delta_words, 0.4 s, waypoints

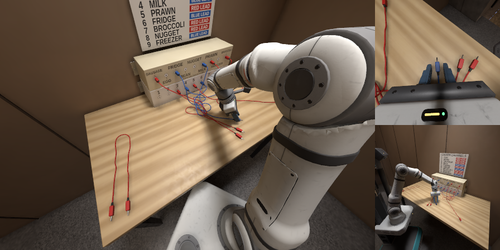R 246 461 418, 56 82 -10, -18 0 -98, 29. Base. Head 26 52. Camera 491, 0 78 62, 100 0 0

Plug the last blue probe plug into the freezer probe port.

R down 12 near 1 tipaway 0 B500500500 E500500
